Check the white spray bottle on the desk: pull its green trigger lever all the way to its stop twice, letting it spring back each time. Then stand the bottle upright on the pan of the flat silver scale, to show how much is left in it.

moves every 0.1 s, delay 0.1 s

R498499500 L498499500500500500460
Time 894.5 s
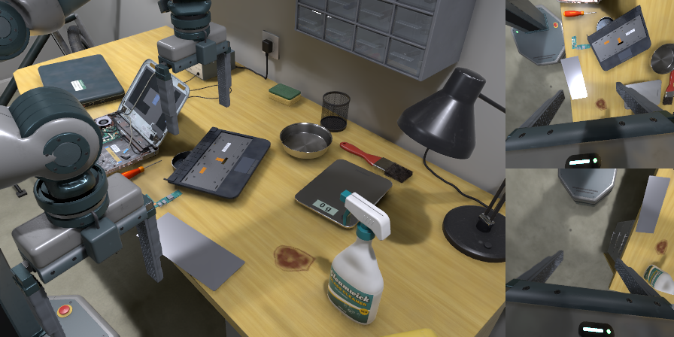C538 R450629340500600500567500574128e376553299 L469626450500600500567500574128e445555532

L504499496499500499460
L512499490498500497464
L521500483496501496500
L528500477495501494500
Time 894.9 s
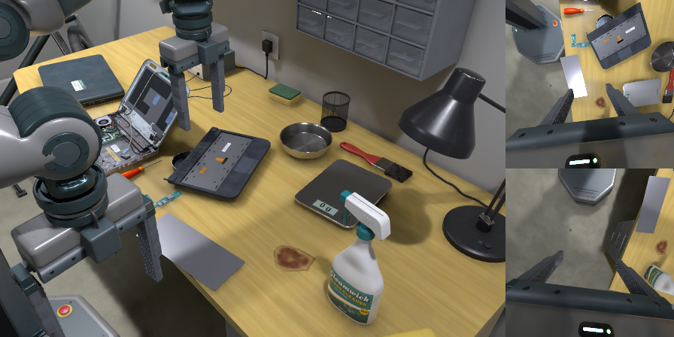C538 R450629340500600500567500574128e376553299 L471626449501600499568500574080e445556531

L533500474494502494500e520521487
L539500470493501492500e516495482
L546500464492502491500e514473478
L552500459491502489500
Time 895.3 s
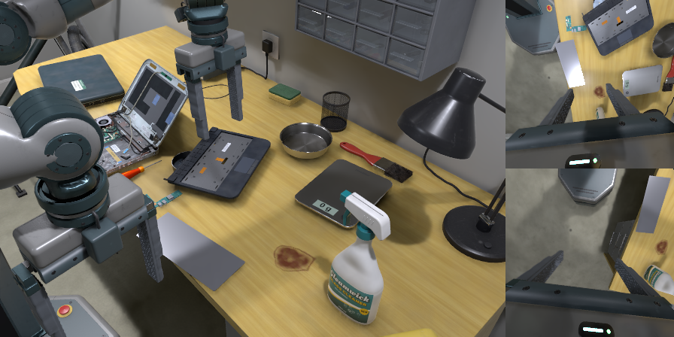C538 R450629340500600500567501574128e376553299 L481627441507599493569500573080e451562527

L556499455490503489500
L559499453489503488500
L560499452488503488500
L560499452488503488500
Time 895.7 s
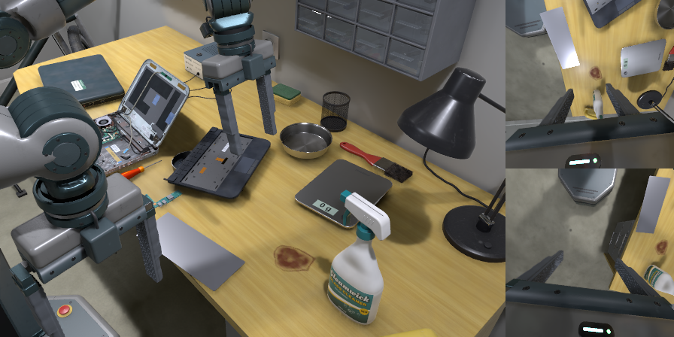C538 R450629340500600500567500574128e376553299 L498627427517597483570500571080e456551519

L560499452488503488500
L560498452488503488500
L560498452488502488500
L558498454489502489500
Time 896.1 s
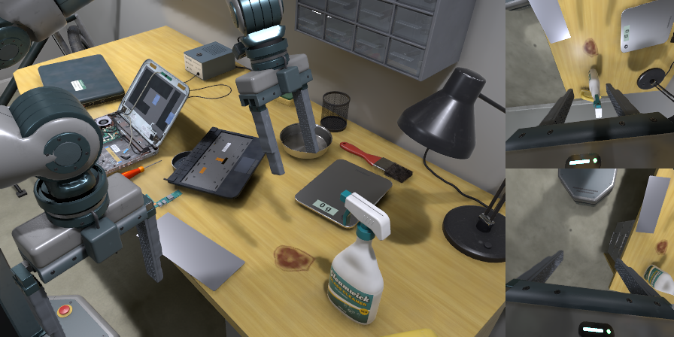C538 R450629340500600500567500574128e376553299 L517628413527592471572500569080e461545508

L555497456489502489500
L549497461490502490500
L539497468492502492500
L527497477494502494500
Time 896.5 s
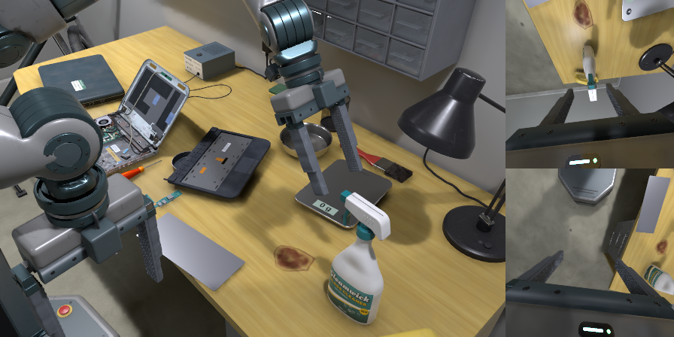C538 R450629340500600500567500574128e376552299 L534628400535585461574500568080e467544497

L515497487496501496500
hold
hold
hold
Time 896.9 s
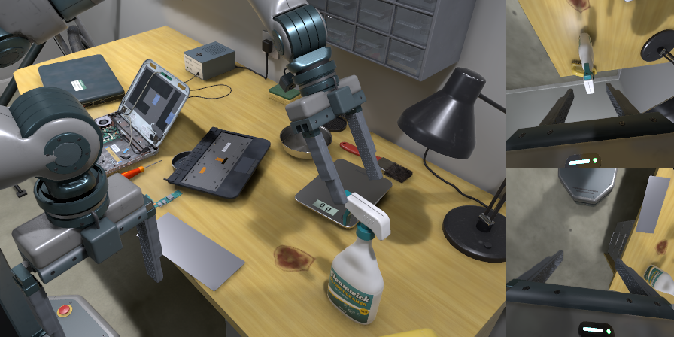C538 R450629340500600500567500574128e376552299 L539627395538582457575500567080e469545492

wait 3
L497498500
L497497500
hold
hold
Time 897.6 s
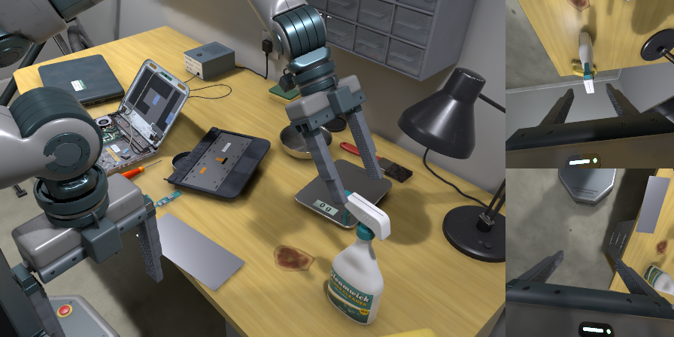C538 R450629340500600500567500574128e376552299 L539627395538582457575500567080e469545492

hold
L502506495500500500485
L506515490
L511525484
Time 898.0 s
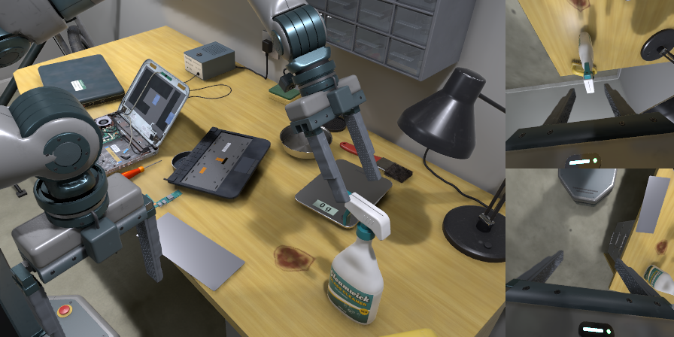C538 R450629340500600500567500574128e376552299 L540628395538582457575500567065e469545492

L513531481
L513529482
L510524486500501499500
L506514492
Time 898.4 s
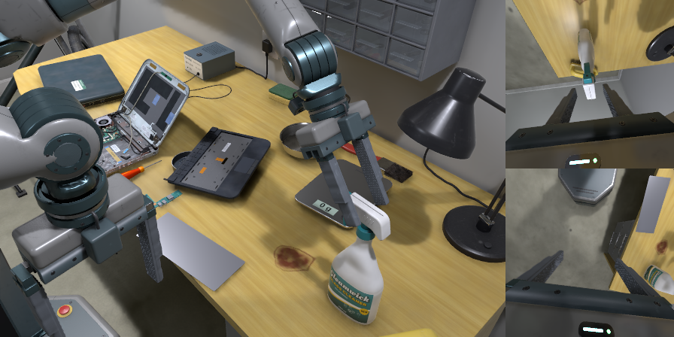C538 R450629340500600500567500574128e376552299 L544637389538582457575500567065e473547484

hold
hold
hold
hold
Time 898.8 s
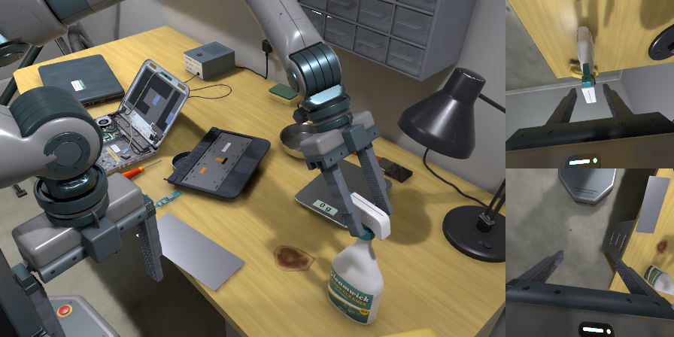C538 R450629340500600500567500574128e376552299 L545640388538582457575500566065e475548481

R500500503502502501460 L498499500500500500460
R502501508504504504500 L498499500500500500460
R506502515507507507500 L498499500500500500465
R509503521509510509500
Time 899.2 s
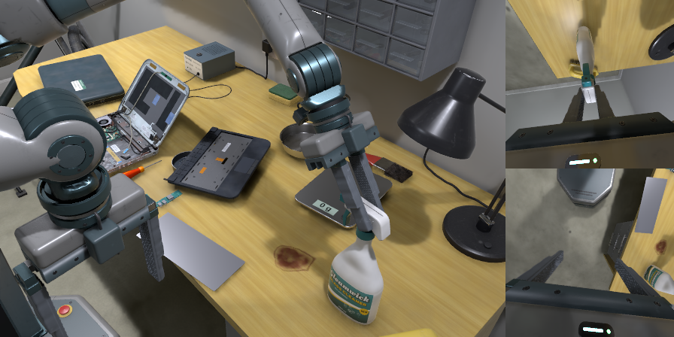C538 R451629341497600502569500572128e376553300 L545640388538582457575500566024e475548481

R511504525511512510500
R512504527513514511500 L497498500
R512504528514514511500 L493493501500499500500
R513504529515514510500 L486487502501498500500
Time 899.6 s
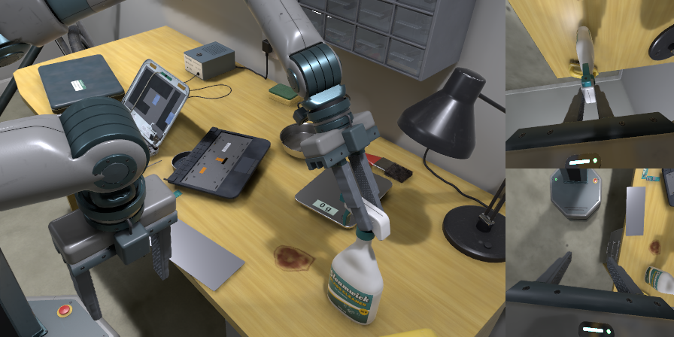C538 R455631348488598515578500563088e382559306 L545640388538582457575500566024e475548481

R513504529515514510500 L478480504500493500500e492483505
R513503530515514509500 L471475506500487500500e489476505
R513502530516514509500 L463472508499482499500e488474505
R513502530516515508500 L458476511500478500500e488475504
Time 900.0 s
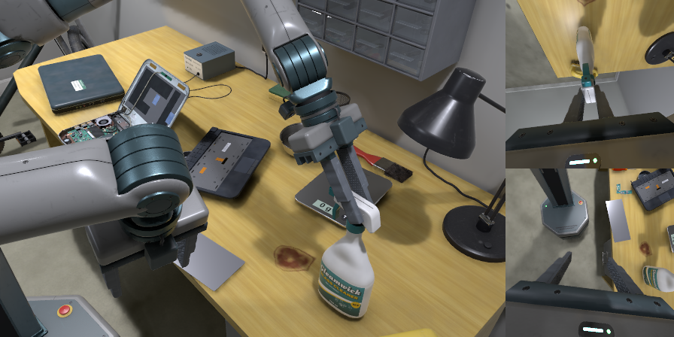C538 R459632357480593532586500551088e388567313 L540636389541582461569500572024e473544482

R515503530517515508500 L455481512499476500500
R515503529517515507500 L454485512499475500500
R516503529517514506500 L453489512499475499500
R516502529517514505500 L452492513499475500500
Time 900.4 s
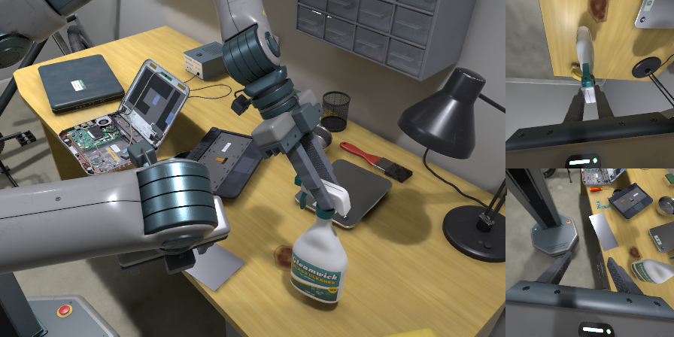C538 R465633366479583551593500537088e393575320 L527631393550582472550499587024e469537484

R516501529517514505500 L451494513499475500500
R516501529518515504500 L451495513499475500500
R517501529518515504500 L451495513499475500500
R517501529518515503500 L451496513500475500500
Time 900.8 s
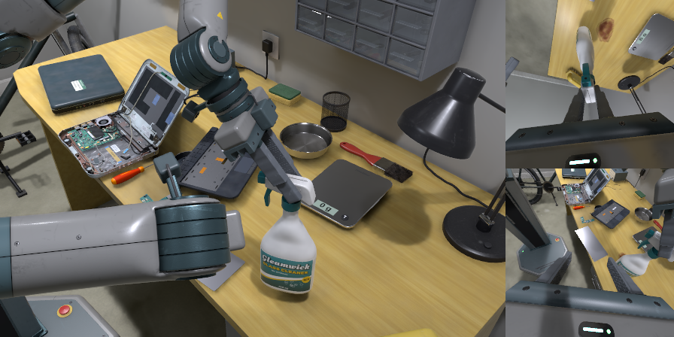C538 R470634375484571568597500522088e395583324 L513630397556582486525500597024e468532481

R517501529518514502500 L450496514500475500500
R517500528518514502500 L451497514500476500500e500489467
R517500526518514501500 L454496513500477499500e504497472
R515500524517513500500 L458497512500480500500e506504478
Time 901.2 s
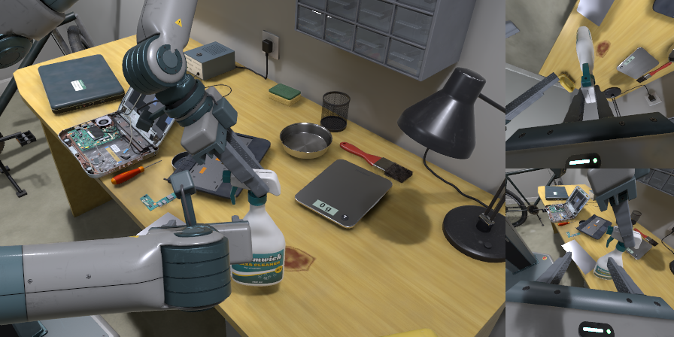C538 R477635384493557582600500508088e395591326 L498629401557582501499500600024e467527472

R513499520514511500500 L466497509500483500500e506505481
R509499515510509499500 L473497507500487500500
R505498509506506500500 L482497504
hold
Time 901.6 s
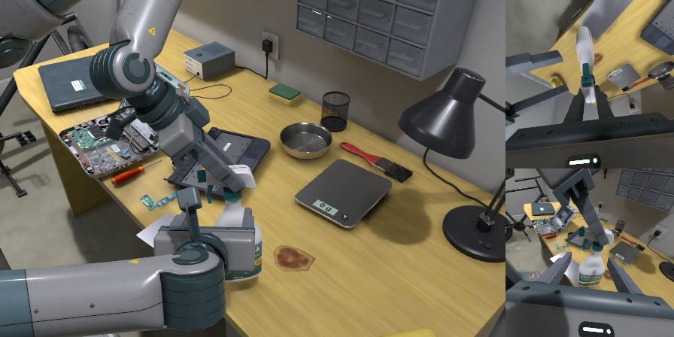C538 R481635390503544590600500496088e394598325 L489629404556582511482500598024e468527466

R499498502502501500500 L494497501
hold
hold
hold
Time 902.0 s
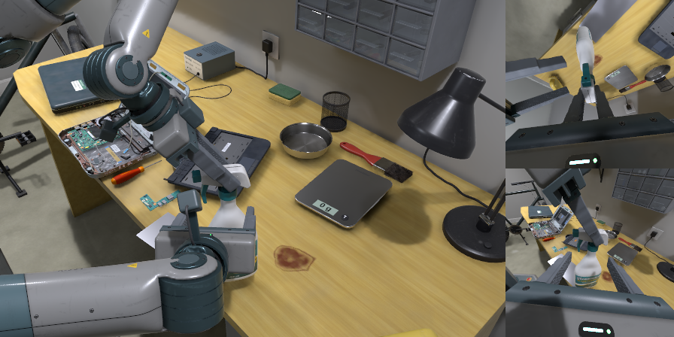C538 R482635391505542591600500495088e393600324 L487629404556582512480500598024e468527464

R496502507
R496505514
R496510524
R497513532500501499500
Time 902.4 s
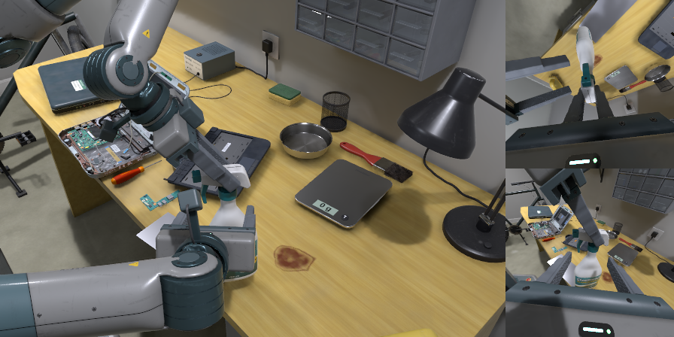C538 R482636393505542591600500495088e393600324 L487629404556582512480500598024e468527464

R498514535
R498514534
R498511528
R499508522
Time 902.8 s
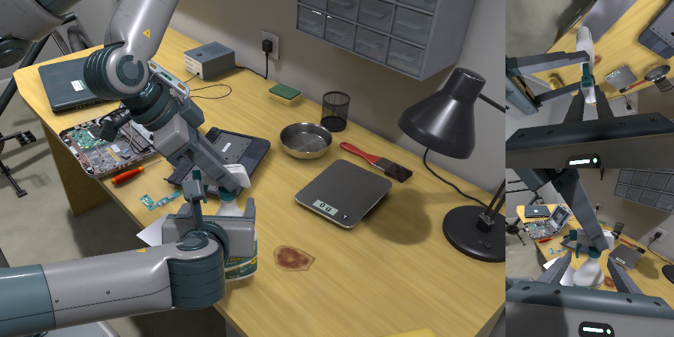C538 R482641403505542591600500494088e394604327 L487630404556582512480500598024e468527464

R498505514
hold
hold
hold
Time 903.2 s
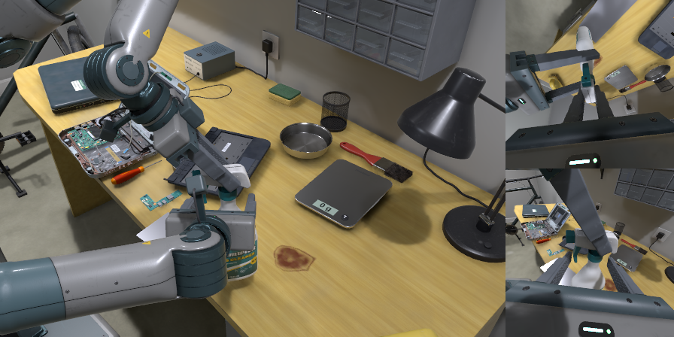C538 R482643408506542591600500494088e394606330 L487630404556582512480500598024e468527464

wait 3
R497498500
R496497500
R495496500
hold
hold
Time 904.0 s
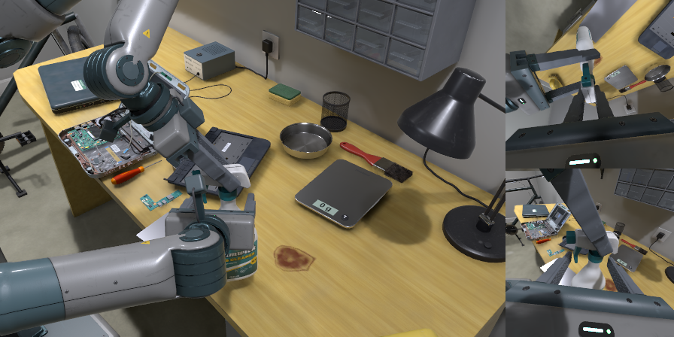C538 R482643408506542591600500494088e394606330 L487630404556582512480500598024e468527464

R497498500
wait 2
R498499500500500500460
R498499500499500500460
R497499500499500500460
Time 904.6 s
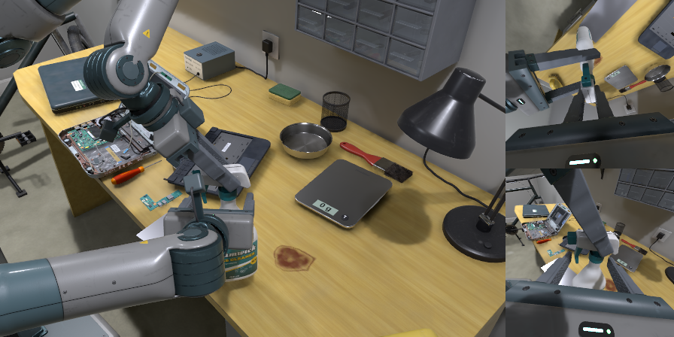C538 R482642408506542591600500494082e394606329 L487630404556582512480500598024e468527464

R497498500500500500490
R496497501500500500490
R496497500500500500490
R496497500500500500490 L500497500500499498500
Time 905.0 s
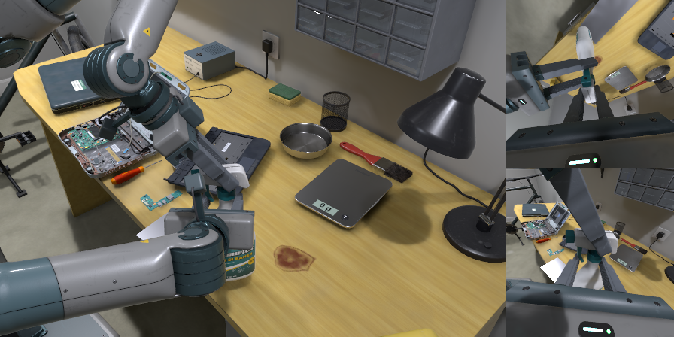C538 R482643408506543590600500494046e394605330 L486629404555583512480499598024e468527465

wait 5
R497498500500500500500
hold
hold
hold
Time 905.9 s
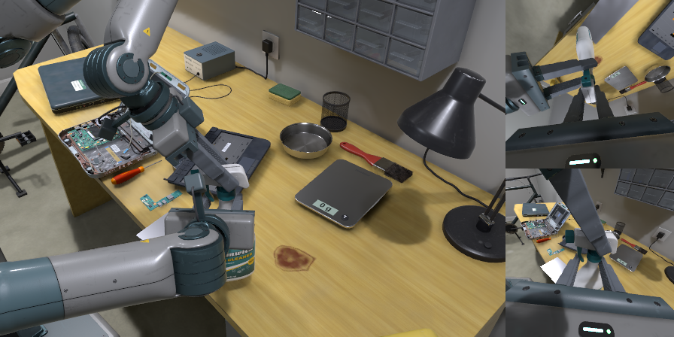C538 R482643407506543590600499494045e394605330 L486629404555583511480500598024e468527465

R497498500500500500536
hold
hold
hold
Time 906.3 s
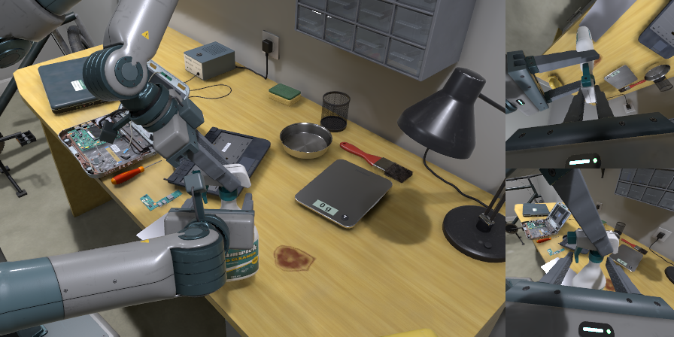C538 R482643407505543590600499494081e394605330 L487630404556582512479500598024e468527464

hold
hold
hold
hold
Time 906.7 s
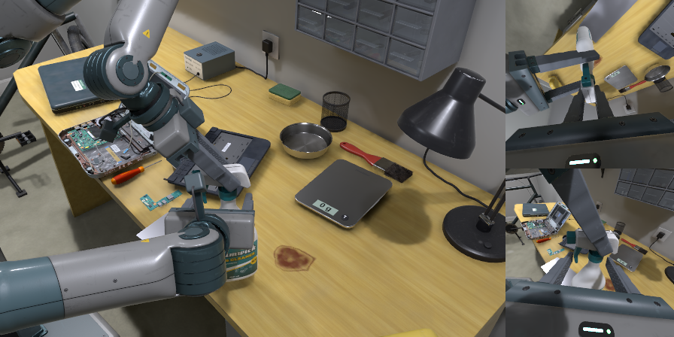C538 R482643407506543590600499494081e394605330 L487630404556582512479500598024e468527464

R497498500500500500460
R497498500500500500460
R497498500500500500460
R497498500500500500490
